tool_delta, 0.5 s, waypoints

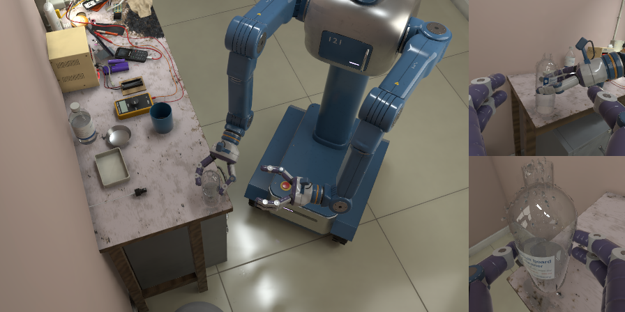R -64 1420 795, -39 42 -82, -90 0 43, 61, tips 0 -40 146, 12 38 147, -12 38 147. L 95 1365 765, -99 -5 16, 16 0 99, 100, tips 0 59 146, 12 -58 146, -12 -58 146. Camera 1507, 1 84 54, 100 -1 0

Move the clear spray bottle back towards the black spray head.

R500500500500500500477t500505500i500492500m500492500 L500500500500500500501t500501500i500499500m500499500
